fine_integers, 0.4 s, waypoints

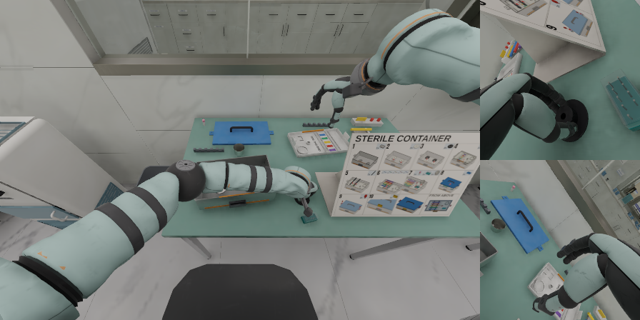R 499 -221 321, 0 0 -100, 97 24 0, 66, tips 13 0 104, 18 79 106, 3 79 105. L 408 -242 16, 0 0 -100, -51 86 0, 22, tips 12 -21 104, 18 -55 105, 3 -56 105. Base. Head 0 44. Camera 142 -2 579, 62 0 -78, 0 -100 0
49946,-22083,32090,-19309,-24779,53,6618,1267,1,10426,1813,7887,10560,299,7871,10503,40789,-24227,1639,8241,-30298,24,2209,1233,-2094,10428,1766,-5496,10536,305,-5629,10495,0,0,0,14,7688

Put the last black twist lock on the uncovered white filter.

49947,-22077,32089,-19309,-24778,58,6671,1276,-8,10424,1808,7912,10541,294,7918,10515,40974,-23177,10319,8241,-30298,23,709,1439,-4194,9740,1690,-4012,10049,349,-4849,10228,2,1,-1,19,7686
